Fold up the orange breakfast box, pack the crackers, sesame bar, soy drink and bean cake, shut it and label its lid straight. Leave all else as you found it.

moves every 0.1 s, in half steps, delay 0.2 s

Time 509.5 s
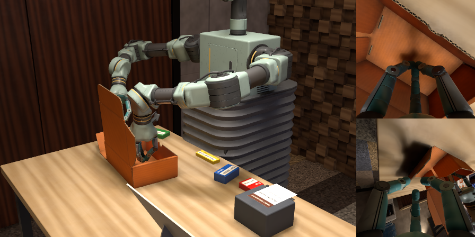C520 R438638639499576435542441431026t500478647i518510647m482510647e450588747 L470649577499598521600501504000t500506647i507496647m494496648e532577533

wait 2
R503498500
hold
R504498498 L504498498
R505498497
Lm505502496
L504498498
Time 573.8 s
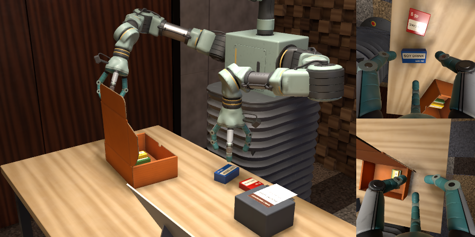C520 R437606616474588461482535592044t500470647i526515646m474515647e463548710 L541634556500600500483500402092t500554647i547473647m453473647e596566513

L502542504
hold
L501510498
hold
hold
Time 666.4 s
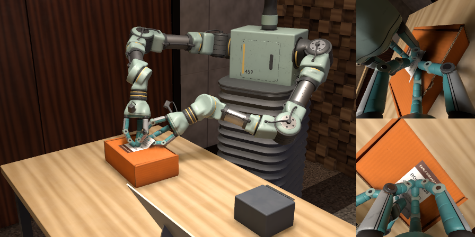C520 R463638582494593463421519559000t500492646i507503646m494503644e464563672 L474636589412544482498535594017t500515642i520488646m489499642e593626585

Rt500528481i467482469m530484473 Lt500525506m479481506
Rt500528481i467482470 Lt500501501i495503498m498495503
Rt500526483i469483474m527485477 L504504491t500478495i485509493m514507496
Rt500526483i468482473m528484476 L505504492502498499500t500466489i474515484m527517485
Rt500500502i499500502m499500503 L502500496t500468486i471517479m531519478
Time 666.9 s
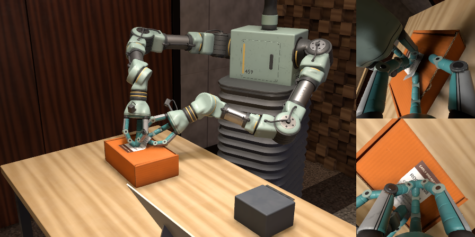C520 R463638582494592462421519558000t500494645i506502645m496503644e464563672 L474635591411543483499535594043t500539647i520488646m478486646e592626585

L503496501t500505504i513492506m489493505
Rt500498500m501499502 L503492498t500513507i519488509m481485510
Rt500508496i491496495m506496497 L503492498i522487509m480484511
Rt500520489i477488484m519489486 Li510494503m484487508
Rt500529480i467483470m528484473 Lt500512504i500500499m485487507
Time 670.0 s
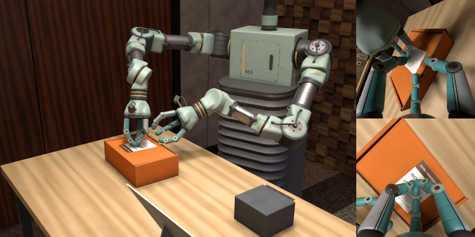C520 R463638582495593463421519559000t500494646i506502646m497503645e464563672 L484632594412544482498534594043t500530647i525485647m475485647e598629584

R525506513 L587450424t500523500i521488500m479488500e583458436
R514518508 L586450415e588452437
R508520505 L583450410e590448441
L583450410
R504502502t500525482i469484472m526484475 L586448411
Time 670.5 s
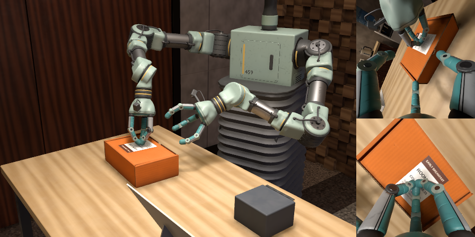C520 R467638584494593463421519559000t500494646i506502646m497503645e464560673 L499624581412544482498534594100t500558647i550471647m450471647e612623573

R507490503t500528480i466482469m529482472 L586448411
R510480505 L581450414
R519478512 L561464438
R524486516 L535476466
R521504515 L516488488
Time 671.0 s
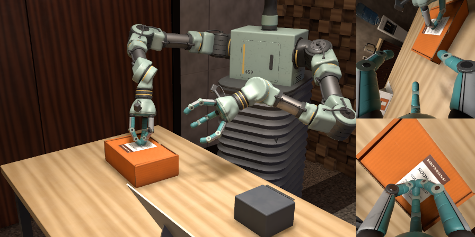C520 R468638585495593463421519559000t500494646i506502646m497503645e463560674 L514615565412544482498534594103t500559647i551470647m449470647e631613564

R514518510
R506520506
R504514502
R503500501t500527480i467482469m528483472
R504492502
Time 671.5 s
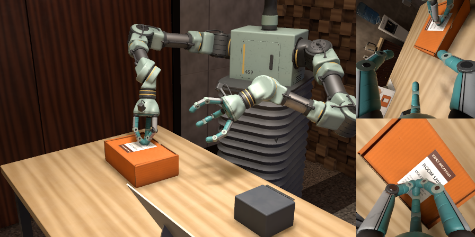C520 R471638587495593463421519559000t500494646i506502646m497503645e463560675 L518613561412544482498534594103t500559647i551470647m449470647e636610562

R511484507m529482472
R519478512
R521484515
R520500513
R514514510
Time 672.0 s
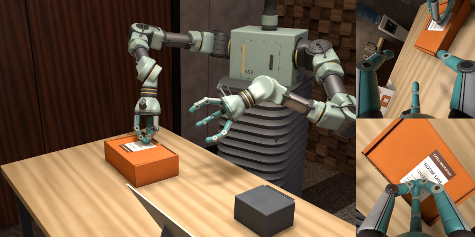C520 R472637587495593463421519559000t500494646i506502646m497503645e463559675 L518613560412544482498534594103t500559647i551470647m449470647e636610562

R508520505
R504516502
R504506502t500525483i469484473m526484476
R502490503t500525482i469484472m527484475
R502478503t500528480i466483469m529482472
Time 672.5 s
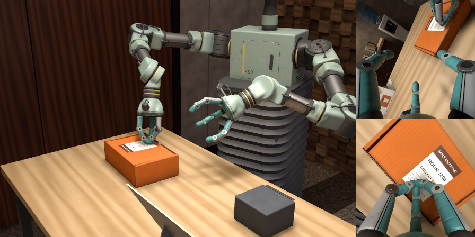C520 R474638589494593463421519559000t500494646i506502646m497503645e463560676 L518613561412544482498534594103t500559647i551470647m449470647e636610562

R501476502 L501498502
R503480501
hold
hold
hold
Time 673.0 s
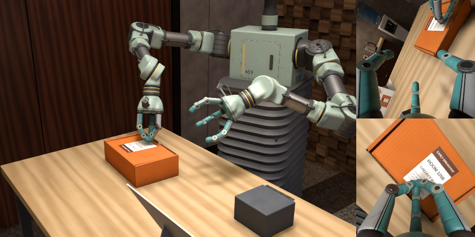C520 R474636589495593463421519559000t500494646i506502646m497503645e463558676 L518613561412544482498534594103t500559647i551470647m449470647e636610562

R501496502
Rt500527480i467482469m528483472
Rt500521485i473485477m523486480
Rt500515490i480489485m516491487
R499496503t500509495i488493492m509495494
Rt500502498i497498497m500500499
Rt500501499i498499498m499500500
Rt500502498
hold
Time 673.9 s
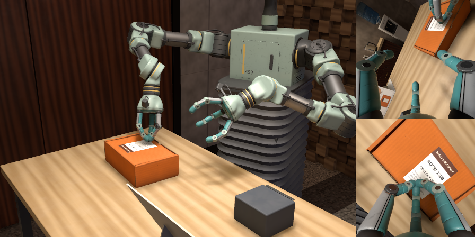C520 R474635589495593463421519559000t500492646i508503646m495504645e463558676 L518613561412544482498534594103t500559647i551470647m449470647e636610562

Rm501499499
hold
R500484504t500502499m501500500
R498460508t500497500i502501500m497502501
R488440522t500489500i509505500m491506501
R472432546t500480500i518510500m482510501
R454432569t500474501i523513501m477513501
R441434587t500473501i525515501m475514501
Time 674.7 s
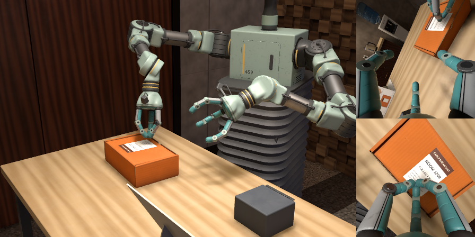C520 R473631590494593463421519559006t500489646i510504646m492506646e463556678 L518613561412544482498534594103t500559647i551470647m449470647e636610562

R435436595t500474500i524515500m475514500
R431436597t500482500i517511500e489480603
R432438599
R432438599
R445448582i501501500m498500500
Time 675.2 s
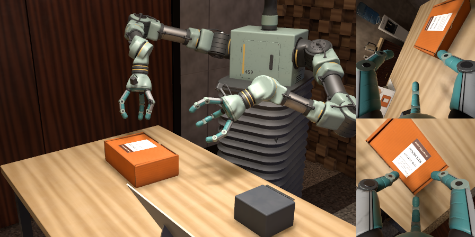C520 R462619605494593463421519559082t500450647i542523647m459525647e459551697 L518613561412544482498534594103t500559647i551470647m449470647e636610562

R466464555
R484482527t500501499m500499500
Rt500501500i499500500
hold
hold
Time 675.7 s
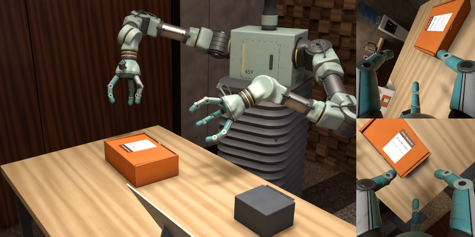C520 R452610619495593462421519558090t500447647i546526647m454527646e459550712 L518613561412544482498534594103t500559647i551470647m449470647e636610562

R504496502
hold
hold
hold
hold
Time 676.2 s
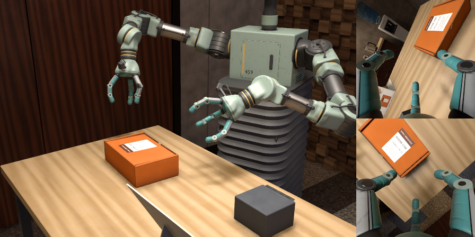C520 R452610620495593463421519559089t500448647i545526647m455526646e459550712 L518613561412544482498534594103t500559647i551470647m449470647e636610562

hold
hold
hold
hold
hold
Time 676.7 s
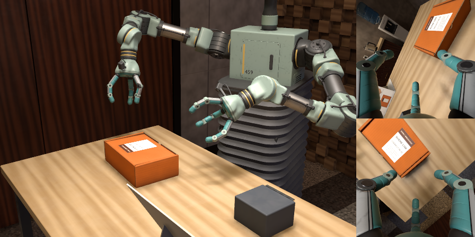C520 R452610620495593463421519559089t500448647i545526647m455526646e459550712 L518613561412544482498534594103t500559647i551470647m449470647e636610562

hold
hold
hold
hold
hold
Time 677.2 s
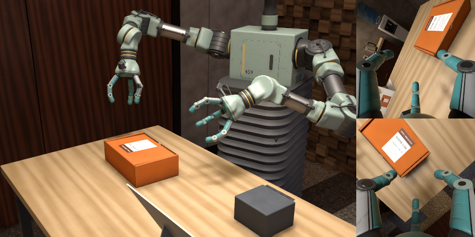C520 R452610620495593463421519559089t500448647i545526647m455526646e459550712 L518613561412544482498534594103t500559647i551470647m449470647e636610562

done
